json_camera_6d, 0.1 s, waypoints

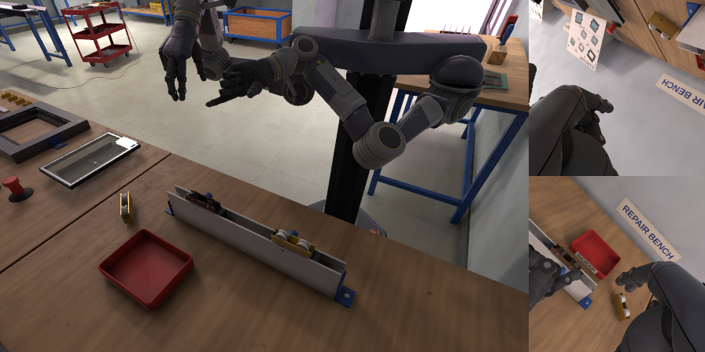R -180 -224 686, 3 76 65, -33 62 -71, 96, tips 15 -12 123, 24 105 124, 6 106 125, -10 40 66, -22 39 60. L -79 -175 631, -41 57 -71, 85 -4 -52, 72, tips 15 12 123, 16 -106 124, 6 -44 74, -10 -40 66, -21 -39 60. Base. Camera 575, -2 -76 -65
{"right": {"position": [-0.180, -0.224, 0.686], "rotation": [0.943, 0.195, -0.268, -0.330, 0.619, -0.712], "gripper": 0.096, "thumb": [0.015, -0.012, 0.123], "index": [0.024, 0.105, 0.124], "middle": [0.006, 0.106, 0.125], "ring": [-0.010, 0.040, 0.066], "little": [-0.022, 0.039, 0.060]}, "left": {"position": [-0.079, -0.175, 0.631], "rotation": [0.326, 0.819, 0.472, 0.854, -0.041, -0.518], "gripper": 0.072, "thumb": [0.015, 0.012, 0.123], "index": [0.016, -0.106, 0.124], "middle": [0.006, -0.044, 0.074], "ring": [-0.010, -0.040, 0.066], "little": [-0.021, -0.039, 0.060]}, "base": [0.000, 0.000, 0.000]}

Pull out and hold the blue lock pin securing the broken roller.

{"right": {"position": [-0.179, -0.224, 0.686], "rotation": [0.943, 0.196, -0.267, -0.331, 0.619, -0.713], "gripper": 0.096, "thumb": [0.015, -0.012, 0.123], "index": [0.023, 0.106, 0.124], "middle": [0.006, 0.106, 0.125], "ring": [-0.010, 0.040, 0.066], "little": [-0.021, 0.039, 0.059]}, "left": {"position": [-0.087, -0.145, 0.667], "rotation": [0.455, 0.828, 0.327, 0.753, -0.161, -0.638], "gripper": 0.071, "thumb": [0.015, 0.012, 0.123], "index": [0.016, -0.106, 0.124], "middle": [0.007, -0.043, 0.075], "ring": [-0.010, -0.040, 0.066], "little": [-0.022, -0.039, 0.060]}, "base": [0.000, 0.000, 0.000]}
